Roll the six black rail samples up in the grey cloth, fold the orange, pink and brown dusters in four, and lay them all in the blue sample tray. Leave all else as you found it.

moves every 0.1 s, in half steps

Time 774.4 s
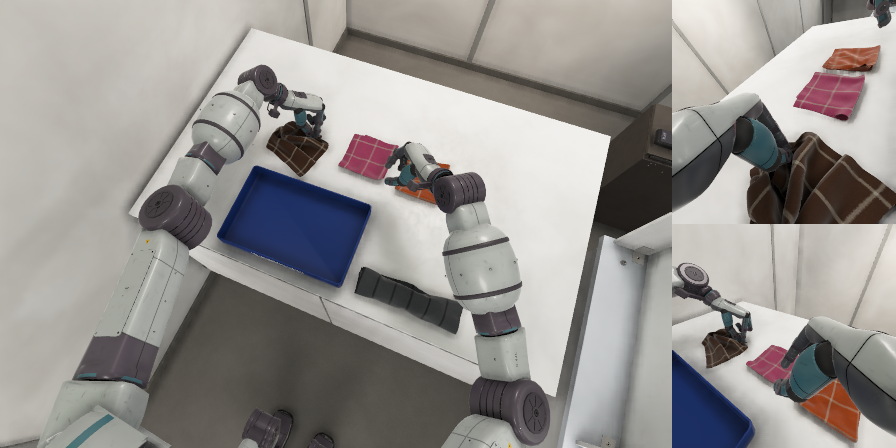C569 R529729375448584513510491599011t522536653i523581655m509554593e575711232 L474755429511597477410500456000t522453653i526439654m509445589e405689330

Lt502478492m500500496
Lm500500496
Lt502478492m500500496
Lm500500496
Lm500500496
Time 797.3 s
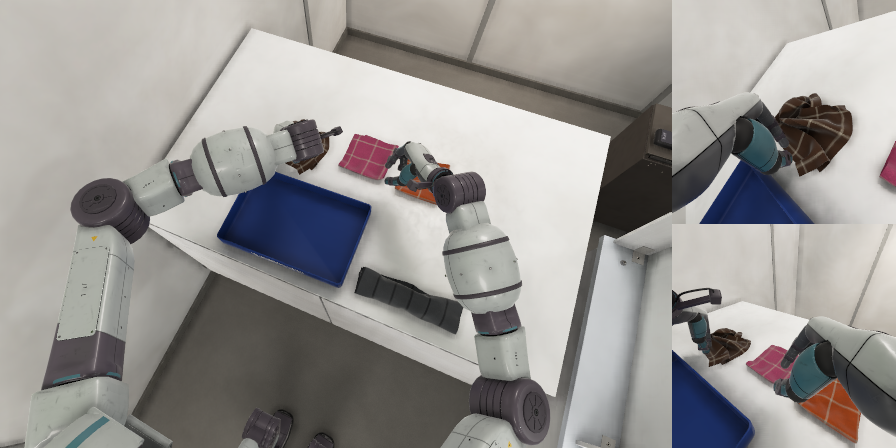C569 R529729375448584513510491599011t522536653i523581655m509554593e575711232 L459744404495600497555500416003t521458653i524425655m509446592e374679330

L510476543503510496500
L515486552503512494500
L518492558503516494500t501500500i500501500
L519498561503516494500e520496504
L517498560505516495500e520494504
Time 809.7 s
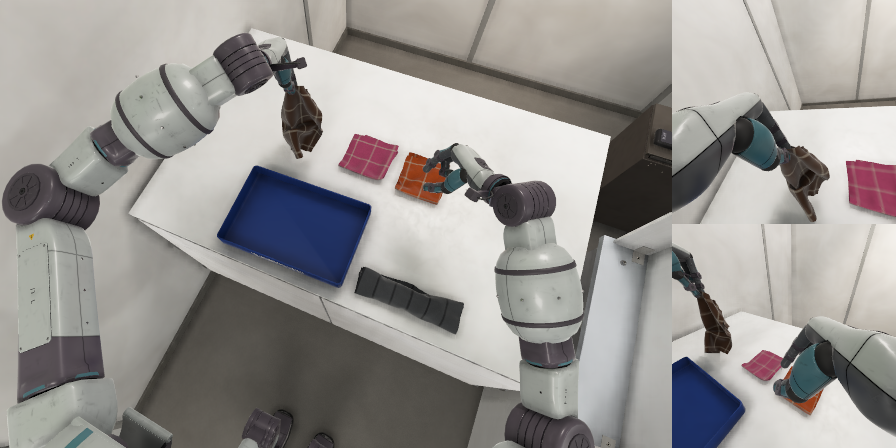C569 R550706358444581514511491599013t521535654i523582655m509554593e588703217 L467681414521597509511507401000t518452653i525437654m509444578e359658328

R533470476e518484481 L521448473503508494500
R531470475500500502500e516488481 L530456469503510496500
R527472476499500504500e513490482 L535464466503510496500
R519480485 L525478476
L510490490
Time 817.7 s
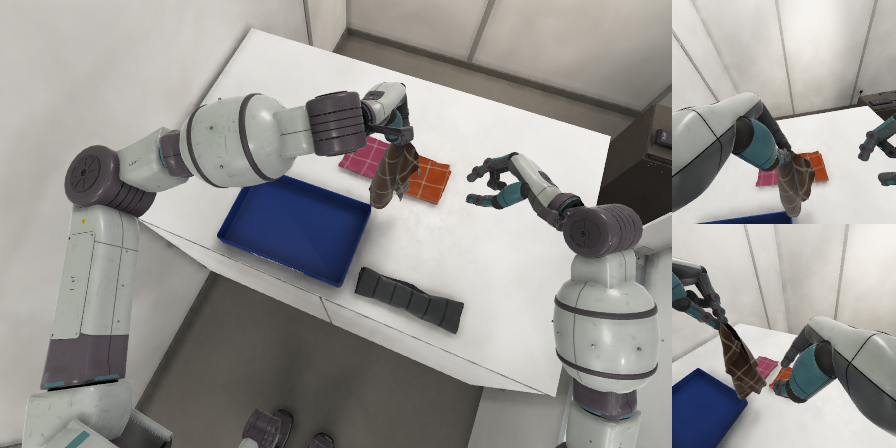C569 R567684339438576518517491598013t521535654i523582655m509554593e598695201 L528664363539592500478509403000t518453653i526439654m509444578e390653333

hold
hold
hold
hold
hold
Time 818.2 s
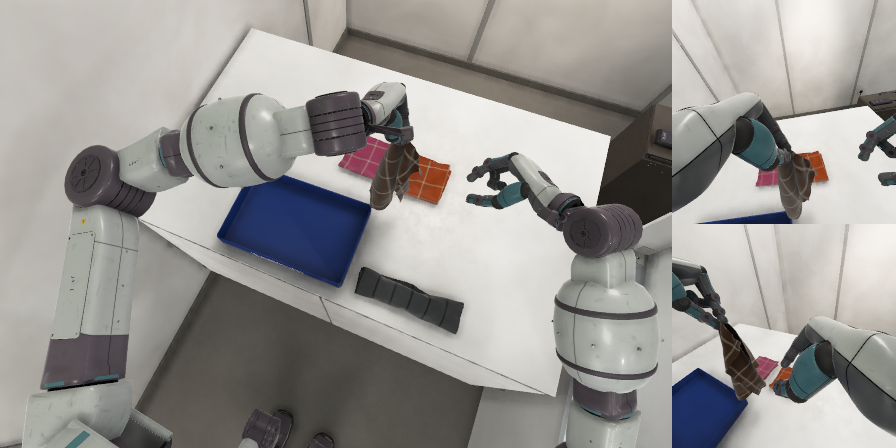C569 R567684339438576518517491598013t521535654i523582655m509554593e598695201 L528664363539592500478509403000t518453653i526439654m509444578e390653333

hold
hold
hold
hold
hold
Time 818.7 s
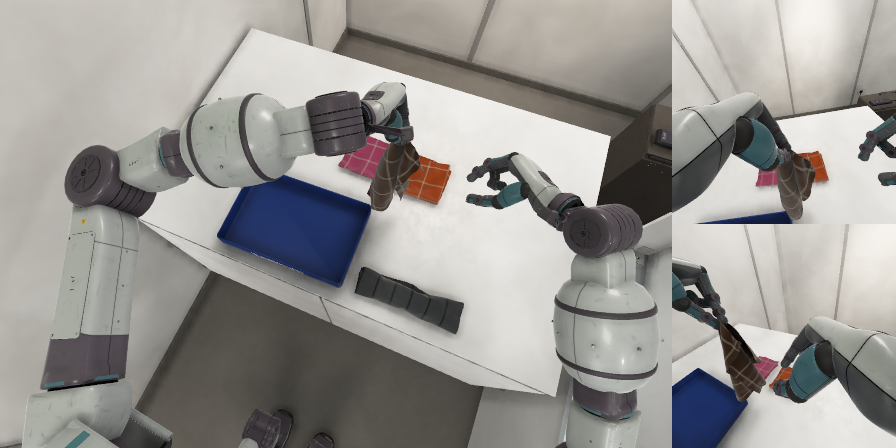C569 R567684339438576518517491598013t521535654i523582655m509554593e598695201 L528664363539592500478509403000t518453653i526439654m509444578e390653333

hold
hold
hold
hold
R493494507498496502500
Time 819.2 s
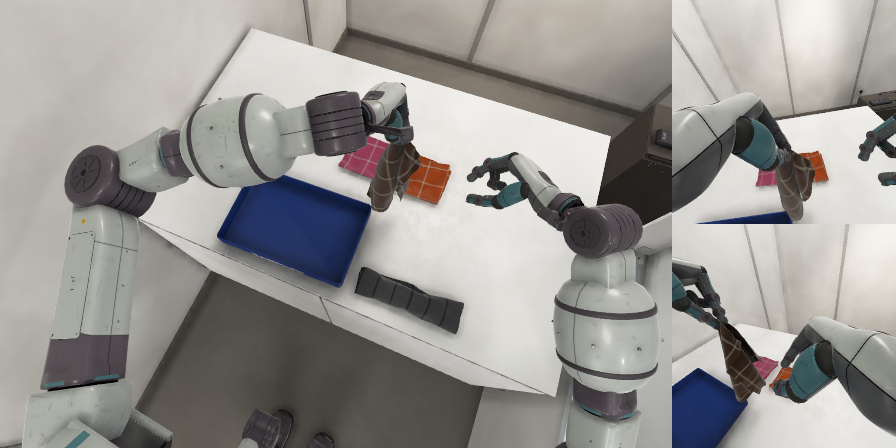C569 R567684339438576517517491598013t521535654i523582655m509554593e598695201 L528664363539592500478509403000t518453653i526439654m509444578e390653333

R485488516497492504500
R475480528495486505500
R469478535493482505500
R464474540491480506500
R464476538491482506500
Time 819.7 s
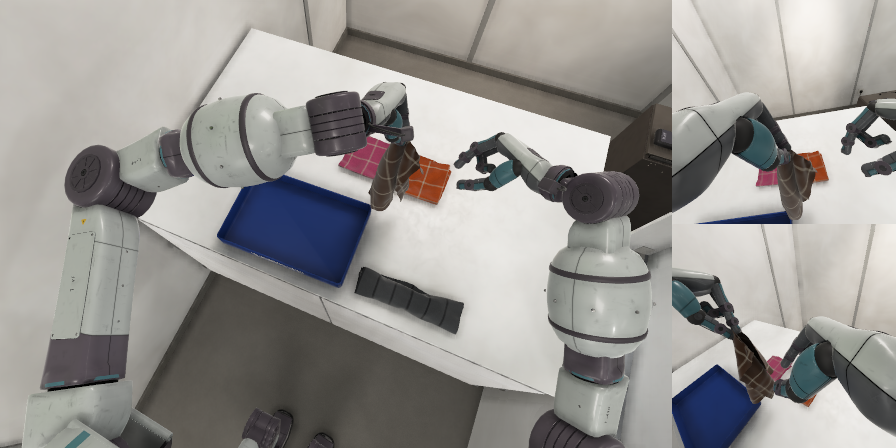C569 R560679347432573504503498600013t521535654i523582655m509554593e593692214 L528664363539592500478509403000t518453653i526439654m509444578e390653333

R462474538493482507500
R465474536493482507500
R468480531493484505500
R473486525495488503500
R476492520495490503500
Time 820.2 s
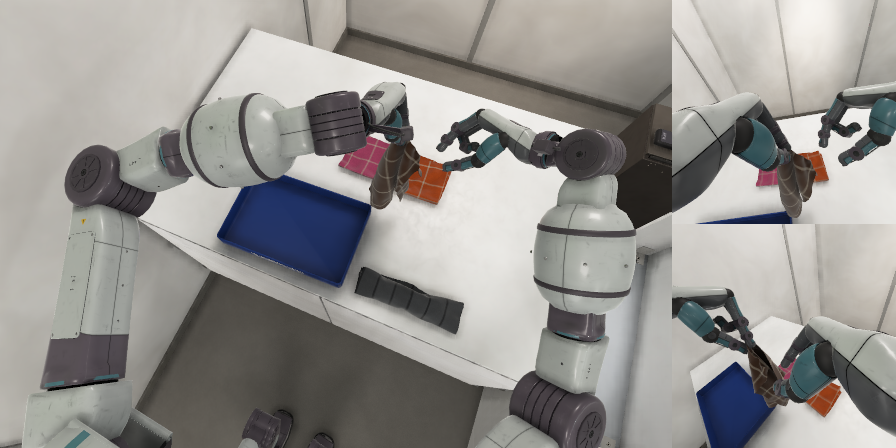C569 R552674354429570491490503599013t521535654i523582655m509554593e585686231 L528664363539592500478509403000t518453653i526439654m509444578e390653333

R476492518495492503500
R478494518495492503500
R478494520495492503500
R481496517495494503500
R486496512498496502500e491486517
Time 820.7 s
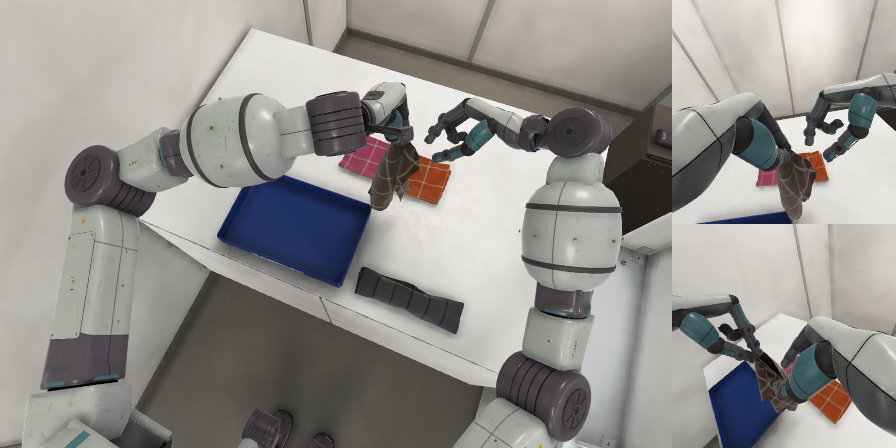C569 R546672358428567483483507598013t521535654i523582655m509554593e580682239 L527664363539592500478509403000t518453653i526439654m509444578e390653333

R493498505 Le496492499
hold
R500500500500500500500
R500500500
hold
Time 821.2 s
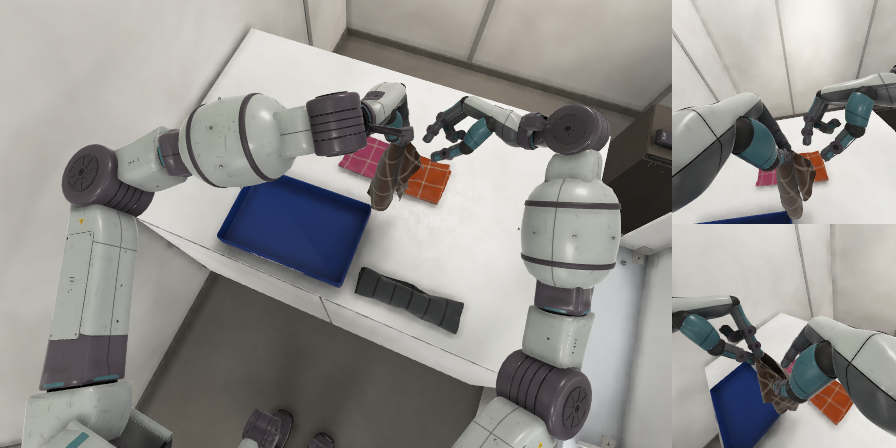C569 R546672359428567482482507598013t521535654i523582655m509554593e579681240 L528664363539592500478509403000t518453653i526439654m509444578e390652333

hold
hold
hold
hold
hold
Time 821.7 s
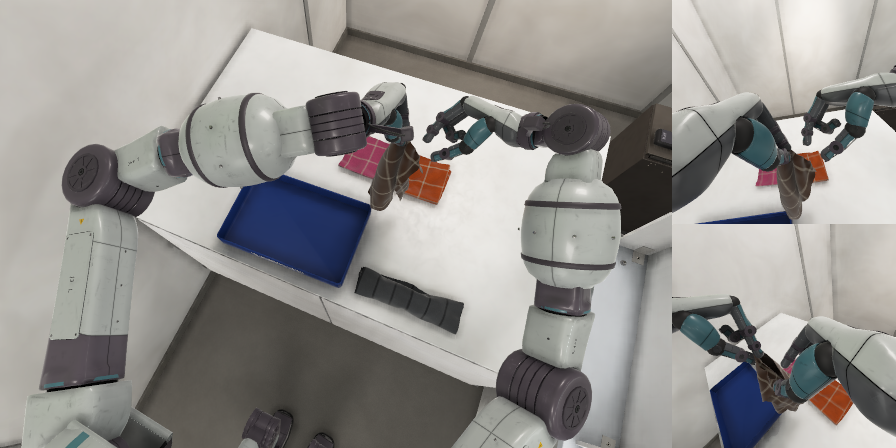C569 R546672358428567482482507598013t521535654i523582655m509554593e579681240 L528664363539592500478509403000t518453653i526439654m509444578e390652333

hold
hold
hold
hold
hold
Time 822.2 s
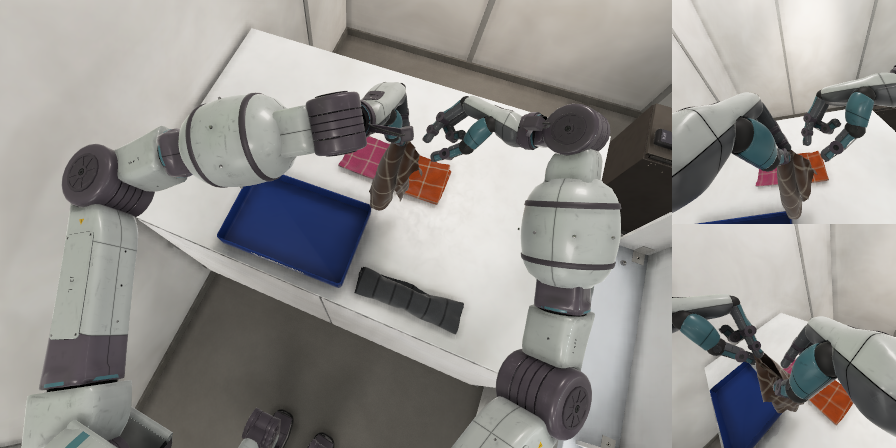C569 R546672359428567482482507598013t521535654i523582655m509554593e579681240 L528664363539592500478509403000t518453653i526439654m509444578e390652333

hold
hold
hold
R498502500
R494506499
R490508498
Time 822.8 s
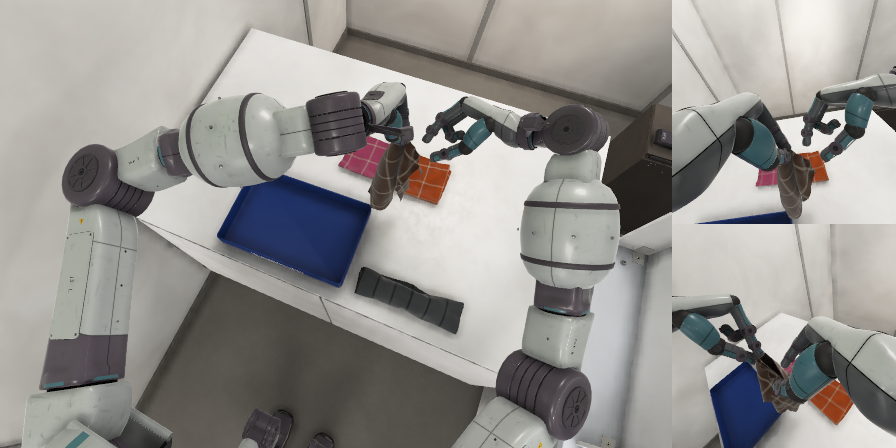C569 R545672358428567482482507598013t521535654i523582655m509554593e579682240 L528664363539592500478509403000t518453653i526439654m509444578e390652333

R487510495
R487510495
R487512495
R485512495
R485512495
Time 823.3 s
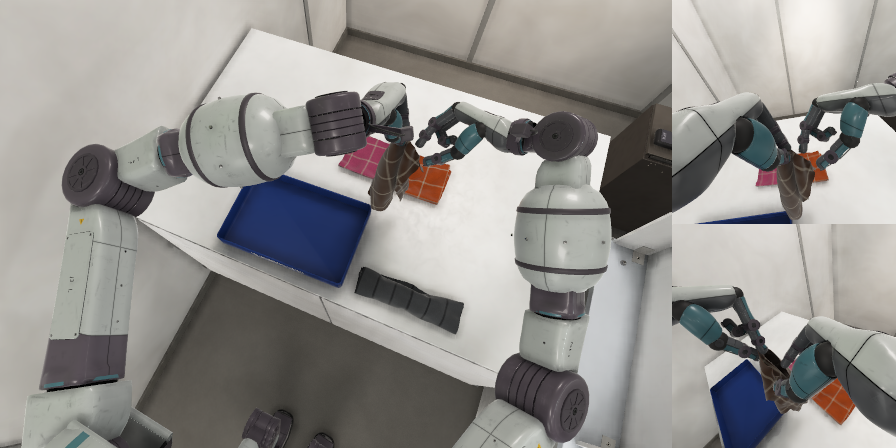C569 R542675357428567482482507598013t521535654i523582655m509554593e580685239 L528664363539592500478509403000t518453653i526439654m509444578e390652333

R488510498
R492506499
hold
hold
hold
R496502497
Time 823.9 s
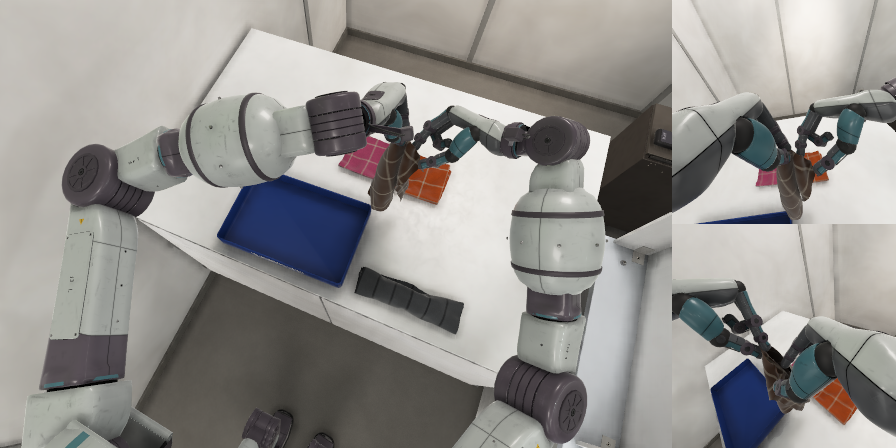C569 R540677357428567482482507598013t521535654i523582655m509554593e580686238 L528664363539592500478509403000t518453653i526439654m509444578e390652333

R492502497
R492502497
R492502497
hold
hold
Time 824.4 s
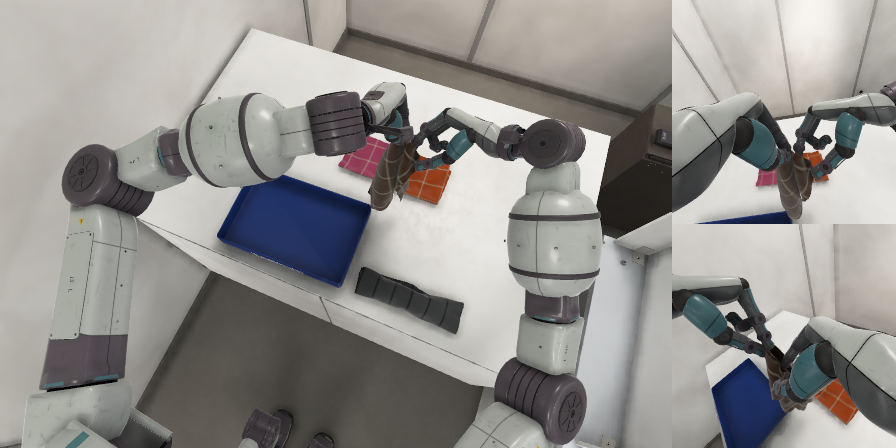C569 R538677356428567482482507598013t521535654i523582655m509554593e580687237 L528664363539592500478509403000t518453653i526439654m509444578e390652333

hold
hold
hold
hold
Rt500501500i500498500
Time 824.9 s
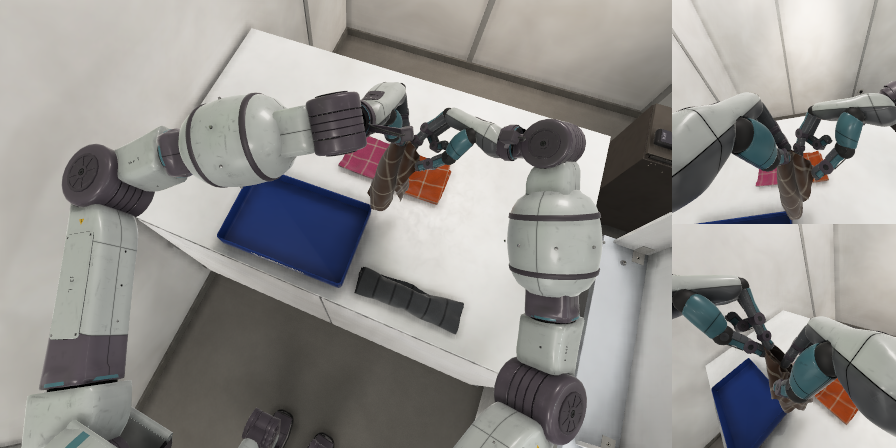C569 R538677356428567482482507598013t521535654i523582655m509554593e580687237 L528664363539592500478509403000t518453653i526439654m509444578e390652333

Rt500505500i500495500
Rt500506500i501493500
Rt500506500i501493500
Rt500505500i501493500
Rt500505500i501493500
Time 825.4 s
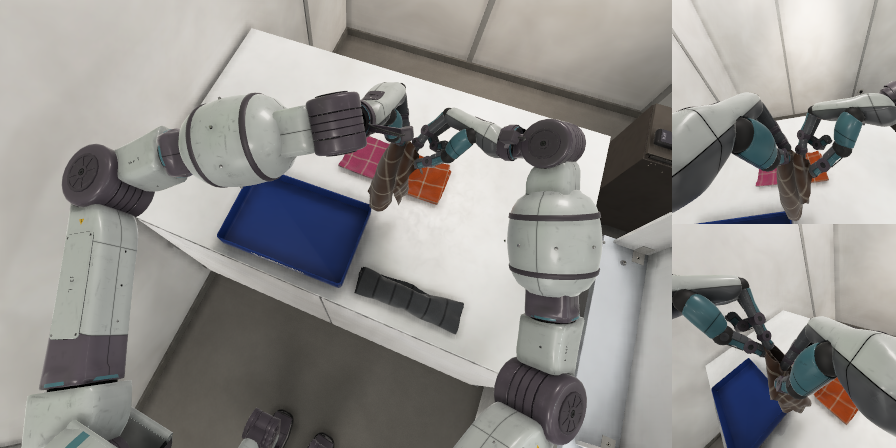C569 R538677356428567482482507598003t522541654i524574655m509554593e580687237 L528664363539592500478509403000t518453653i526439654m509444578e390652333

Rt500505500i501493500
Rt500505500i501493500
Rt500505500i501493499
Rt500506499i501493498
Rt499507499
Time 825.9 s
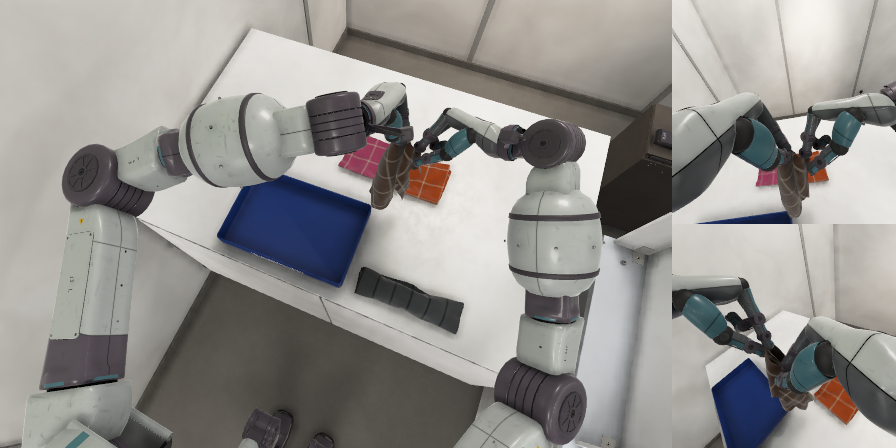C569 R538677356428567482482507598000t522546654i525566655m509554593e580687237 L528664363539592500478509403000t518453653i526439654m509444578e390652333

Rt500503499i500497499
Rt500508497i501492497m500500499
Rt501513496i502487496m500499496
Rt502516495i503484495
Rt501515495m500500496
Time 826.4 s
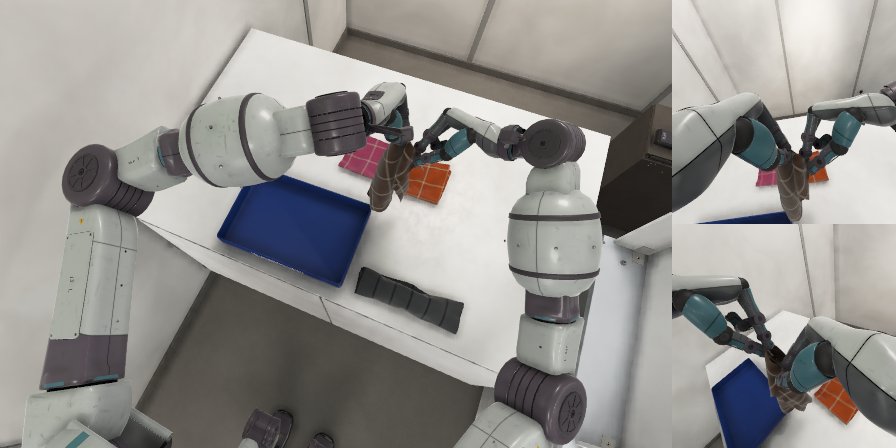C569 R538677356428567482482507598000t522547654i526564655m509554590e580687237 L528664363539592500478509403000t518453653i526439654m509444578e390652333

Rt501516495m500500496
Rm500500496
Rm500500496
Rm500500496
Rm500500496
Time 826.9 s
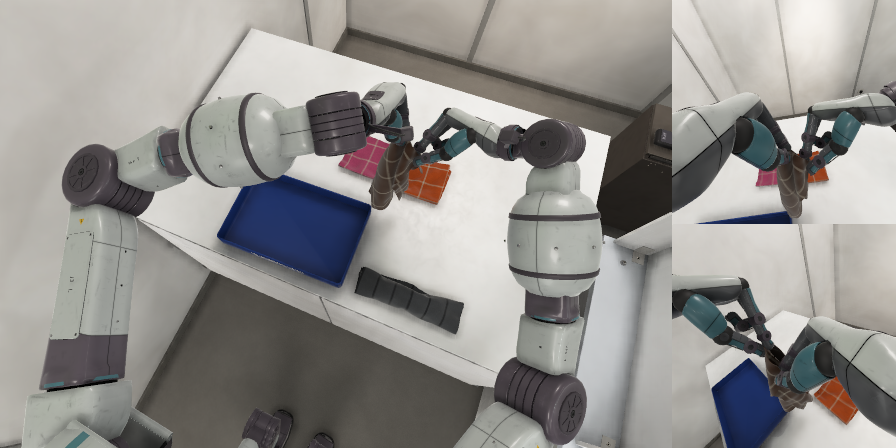C569 R538677356428567482482507598000t522547654i527564655m509554584e580687237 L528664363539592500478509403000t518453653i526439654m509444578e390652333

Rm500500496
Rm500501497
hold
Rm500502499
hold
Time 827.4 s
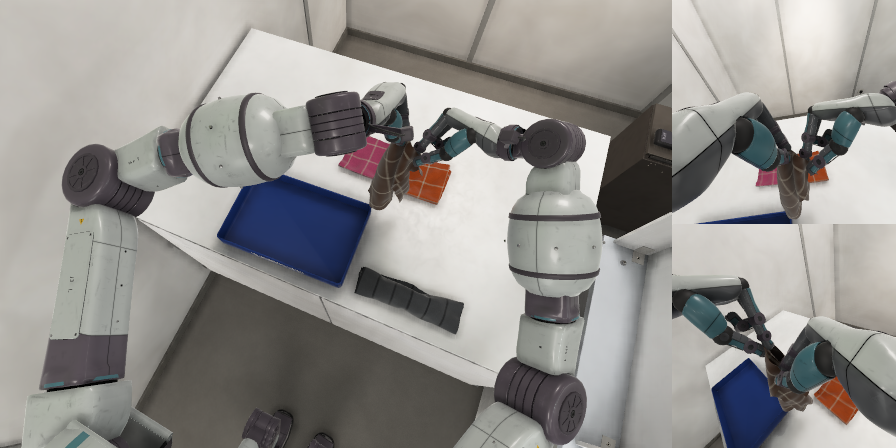C569 R538677356428567482482507598000t522547654i527564655m509555579e580687237 L528664363539592500478509403000t518453653i526439654m509444578e390652333

Rm500501499
hold
hold
hold
hold
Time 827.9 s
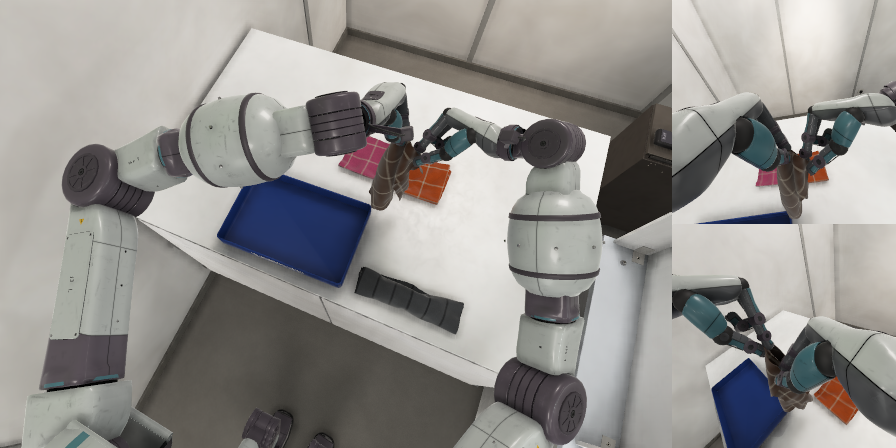C569 R538677356428567482482507598000t522547654i527564655m509556578e580687237 L528664363539592500478509403000t518453653i526439654m509444578e390652333

hold
hold
hold
hold
hold
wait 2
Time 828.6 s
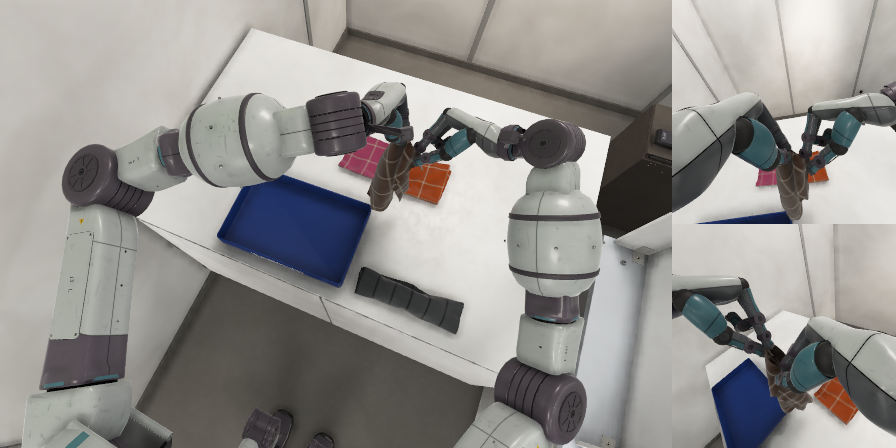C569 R538677356428567482482507598000t522547654i527564655m509556578e580687237 L528664363539592500478509403000t518453653i526439654m509444578e390652333

R504496501 L500502498500498500500
R508492503502500498500 L501502496500496498500
R511488504507502497500 L501504492499494496500
R515486505509502496500 L502504490499492494500
R517484505509502496500 L502506488499490494500
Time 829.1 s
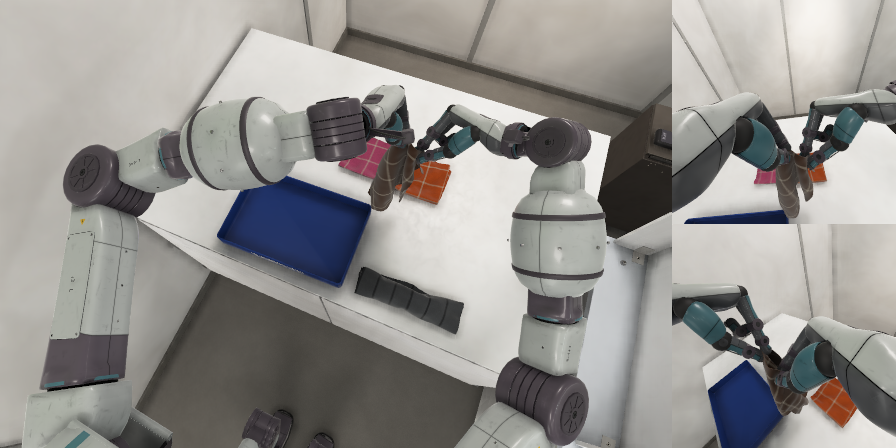C569 R541675357429569485483504598000t522547654i527564655m509556578e580686237 L528665362541591501482509402000t518453653i526439654m509444578e390653333

R520482504509502496500 L502506488499490496500
R520484504509504496500 L504506489499492496500
R520484502509504496500 L504506489501492496500
R518484501507504497500 L505506487501492496500
R518484501507504497500 L505506487499492496500
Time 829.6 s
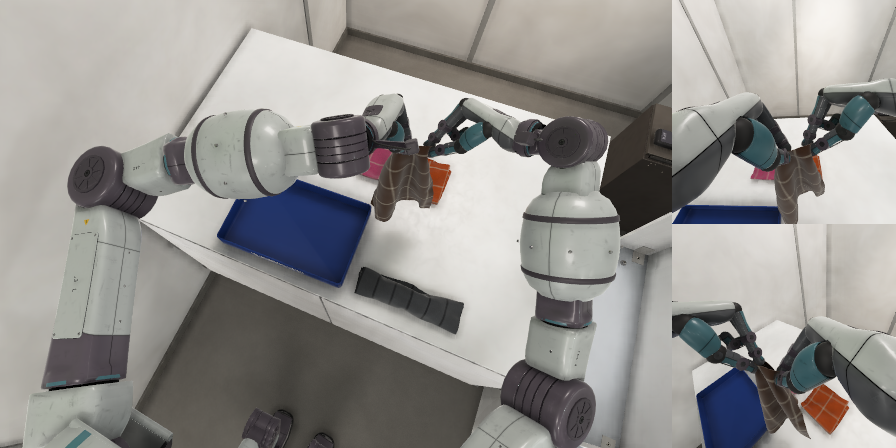C569 R546671358431572492486497599000t522547654i527564655m509556578e582685236 L529666359545589504490510401000t518454653i526439654m509444578e391654333

R518484501509504498500 L504504489499492496500
R518486499509504498500 L504504489501492496500
R516488499507504497500 L504504489500494498500
R512490500 L501504492500494498500
R506494499502502498500 L501502496
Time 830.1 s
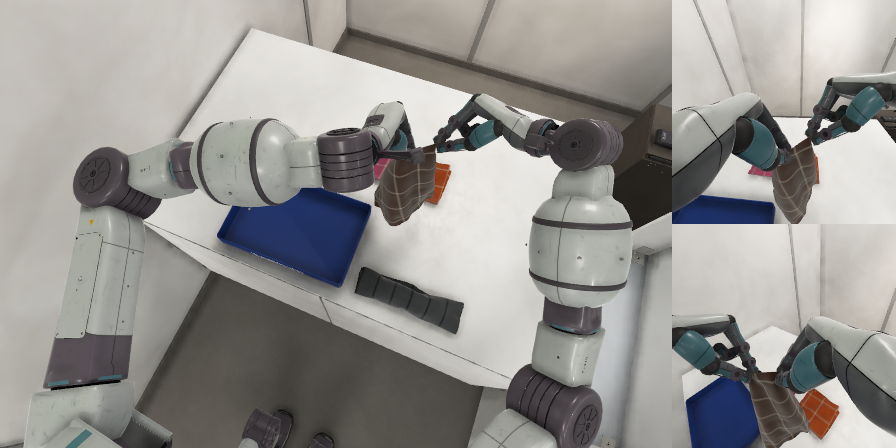C569 R550668358433574499489492599000t521547654i527564655m509556578e584684234 L530667356547588507497509401000t518454653i526439654m509444578e392655333

hold
hold
hold
hold
hold
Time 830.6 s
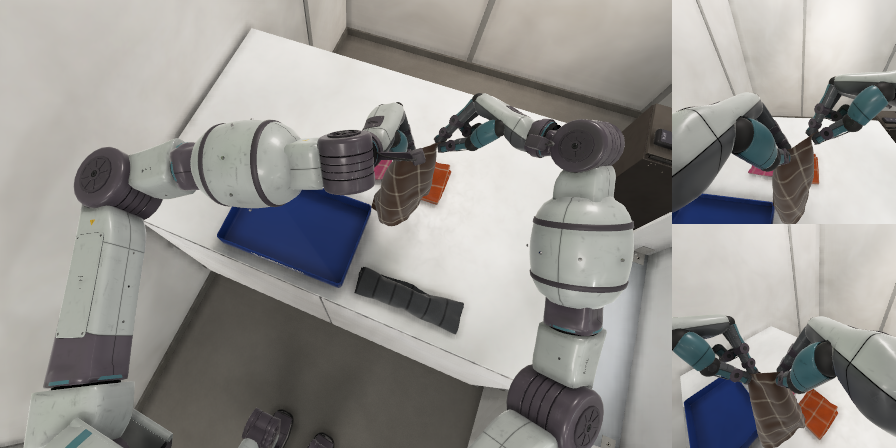C569 R550668358433574499489491599000t521548654i527564655m509556578e584684234 L530667356547588507497509400000t518454653i526439654m509444578e393655333

hold
hold
hold
hold
hold
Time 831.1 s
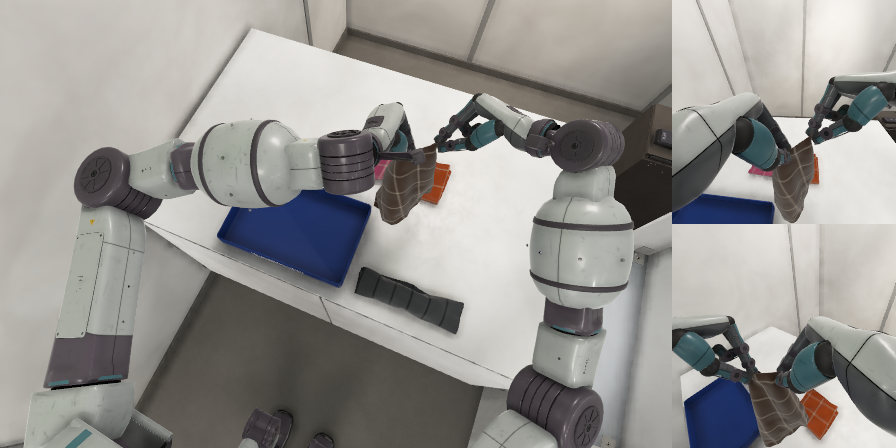C569 R550668358433574499489491599000t521548654i527564655m509556578e584684234 L530667356547588507497509400000t518454653i526439654m509444578e393655333

hold
hold
hold
hold
hold
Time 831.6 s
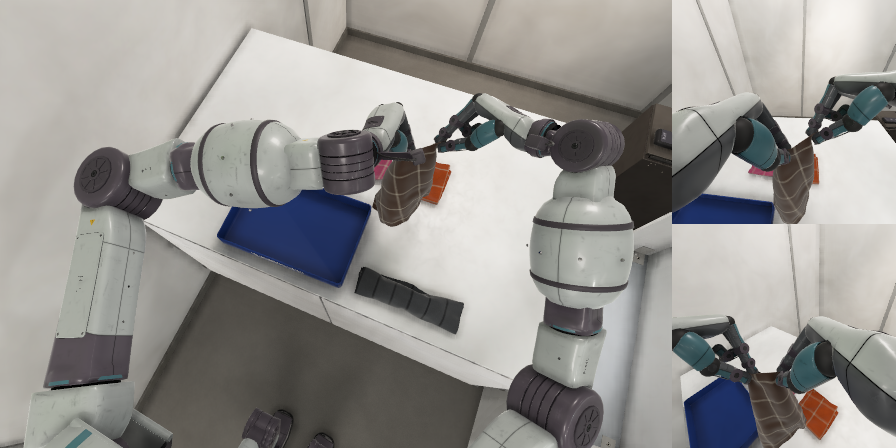C569 R550668358433574499489491599000t521548654i527564655m509556578e584684234 L530667356547588507497509400000t518454653i526439654m509444578e393655333

hold
hold
hold
hold
hold
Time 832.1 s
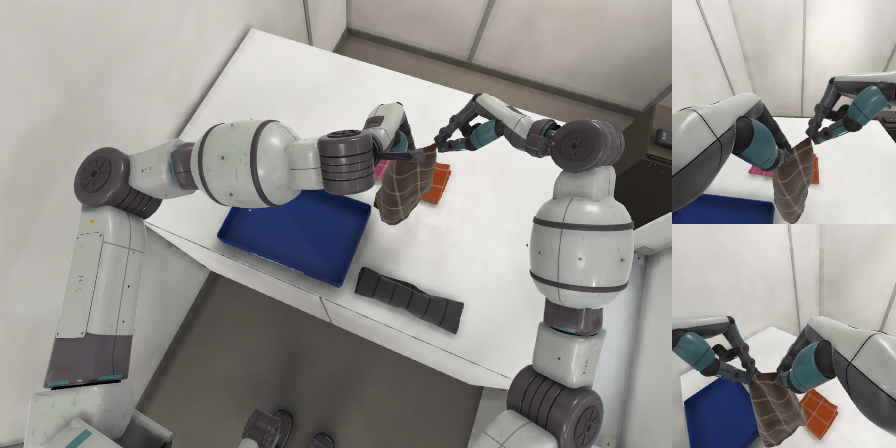C569 R550668358433574499489491599000t521548654i527564655m509556578e584684234 L530667356547588507497509400000t518454653i526439654m509444578e393655333

hold
hold
hold
hold
hold
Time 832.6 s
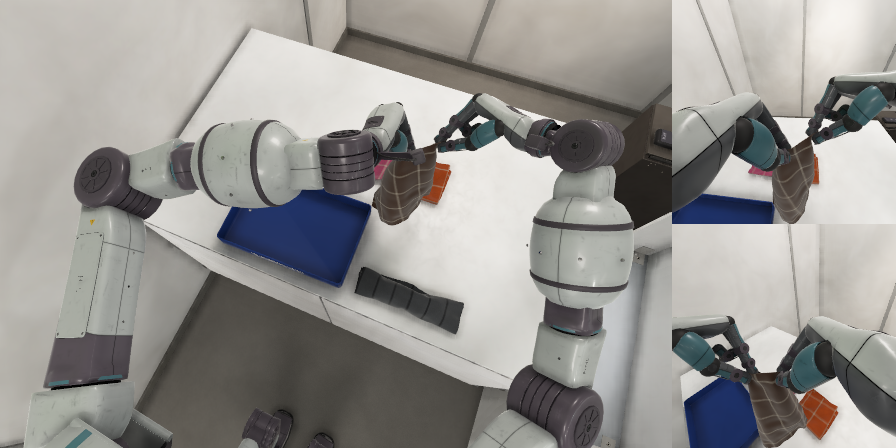C569 R550668358433574499489491599000t521548654i527564655m509556578e584684234 L530667356547588507497509400000t518454653i526439654m509444578e393655333

hold
hold
hold
hold
hold
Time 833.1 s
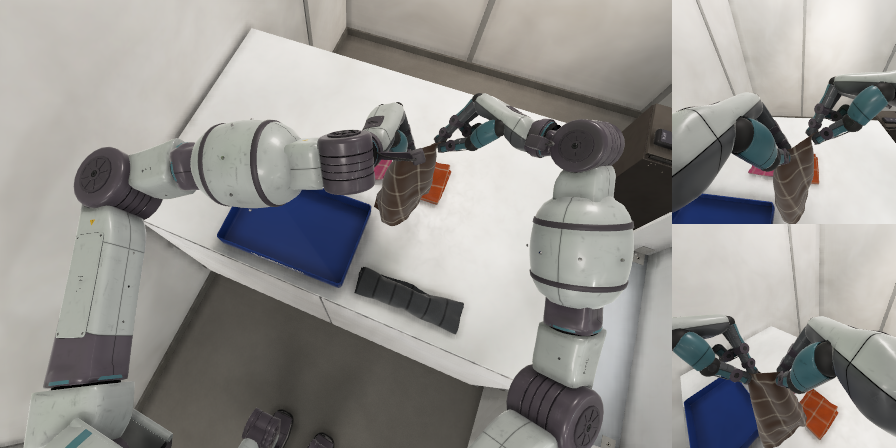C569 R550668358433574499489491599000t521548654i527564655m509556578e584684234 L530667356547588507497509400000t518454653i526439654m509444578e393655333

hold
hold
hold
hold
hold
